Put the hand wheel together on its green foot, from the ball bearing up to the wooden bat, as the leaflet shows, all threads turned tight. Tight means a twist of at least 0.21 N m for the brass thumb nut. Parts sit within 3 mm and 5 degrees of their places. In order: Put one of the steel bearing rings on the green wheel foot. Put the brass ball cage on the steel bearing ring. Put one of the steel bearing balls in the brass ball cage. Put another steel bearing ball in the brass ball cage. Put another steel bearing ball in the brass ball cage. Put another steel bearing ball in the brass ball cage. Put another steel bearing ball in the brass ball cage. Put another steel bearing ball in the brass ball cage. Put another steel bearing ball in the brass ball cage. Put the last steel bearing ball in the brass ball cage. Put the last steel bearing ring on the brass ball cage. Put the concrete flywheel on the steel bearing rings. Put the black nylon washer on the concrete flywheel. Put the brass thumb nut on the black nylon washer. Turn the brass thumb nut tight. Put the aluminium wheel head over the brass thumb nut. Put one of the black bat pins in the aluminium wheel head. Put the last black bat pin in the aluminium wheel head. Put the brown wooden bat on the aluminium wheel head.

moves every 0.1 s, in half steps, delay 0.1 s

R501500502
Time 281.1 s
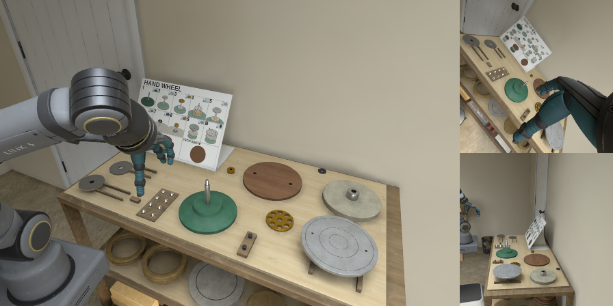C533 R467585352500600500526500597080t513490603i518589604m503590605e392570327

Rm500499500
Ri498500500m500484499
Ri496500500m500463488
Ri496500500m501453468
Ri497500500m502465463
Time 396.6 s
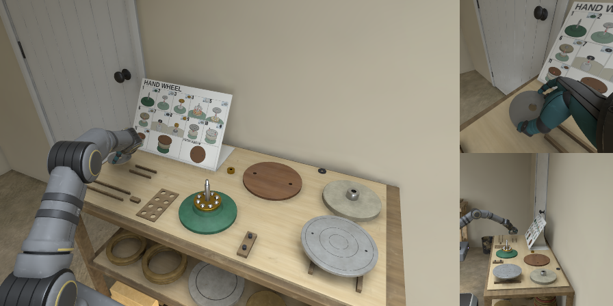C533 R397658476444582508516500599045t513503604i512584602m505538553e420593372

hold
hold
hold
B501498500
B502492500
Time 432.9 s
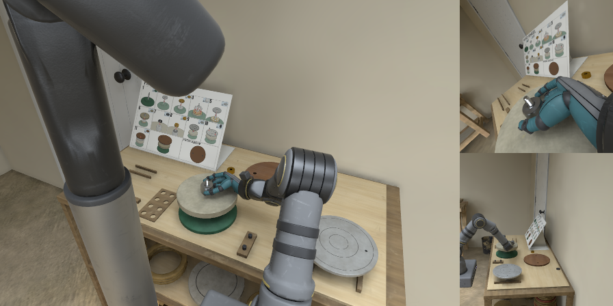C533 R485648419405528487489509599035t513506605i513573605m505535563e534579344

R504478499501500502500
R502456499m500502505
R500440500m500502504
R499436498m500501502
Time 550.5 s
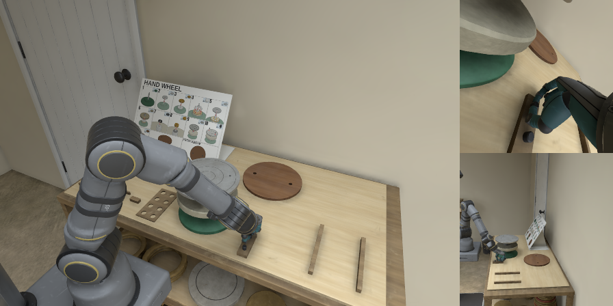C533 R519672390500600500563501578002t515528590i517547592m505536555e454568347

R479436494500488500500
R466414489500480500500
R452398487500472500500
R445386483501468502500
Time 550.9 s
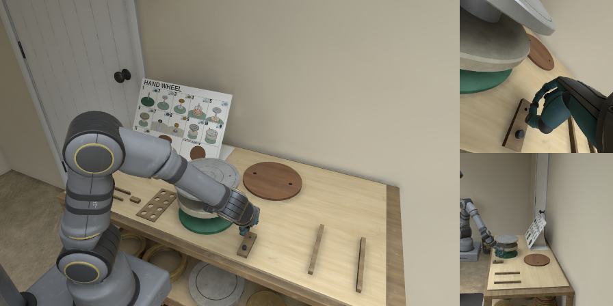C533 R516661389500600500558499582002t515527590i517547592m505537553e445565347

R443382484499468502500
R441382484499468502500
R436386490498466501500
R421410507501464502500
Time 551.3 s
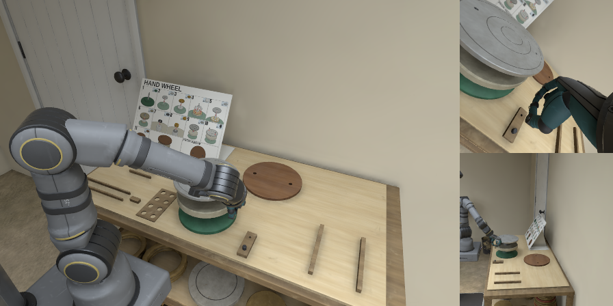C533 R506641387501600500541499591002t515527590i517547592m505537553e427564346

R407440530501462502500
R399474560501462502500
R403494579501464502500e458510494
R410508596501464502500
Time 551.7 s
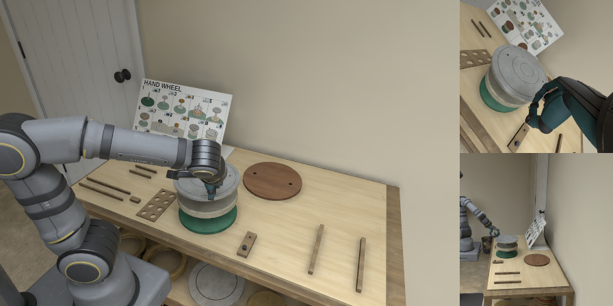C533 R490629390501600500521499598002t515527590i517547592m505537553e414566344

R418512602501466502500
R427514599501470502500
R437512590501474502500
R452510571502478499500
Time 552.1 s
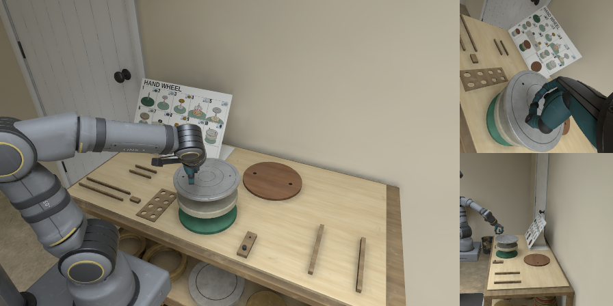C533 R475630407500600500500500600002t515527590i517547592m505537553e412566343

R466506552502484499500
R480504531502490499500t502506497i500493495
hold
hold
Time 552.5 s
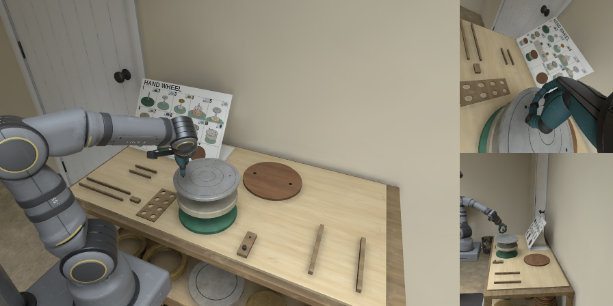C533 R468632417501600500490500599002t515527590i517547592m505537553e416565343

hold
hold
hold
hold
